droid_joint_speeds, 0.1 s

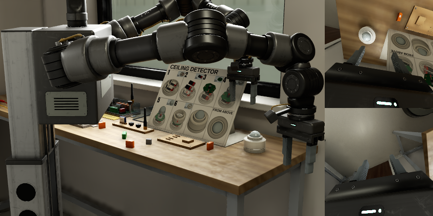R joints 106 22 -126 56 -73 29 91, 660 -340 127, 0 0 -100, -54 84 0, 60. L joints 120 15 -131 85 -59 31 -155, 599 196 180, 1 0 -100, -74 68 -1, 76. Torso joints 734. Base. Camera 351 -1422 526, -3 97 -23, 100 3 -1

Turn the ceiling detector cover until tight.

[0.00, 0.01, 0.01, 0.01, 0.00, -0.01, 0.00, 0.45, 0.01, 0.06, 0.01, 0.10, 0.00, -0.05, 0.03, 0.31, 0.000, 0.000, 0.000, 0.00]
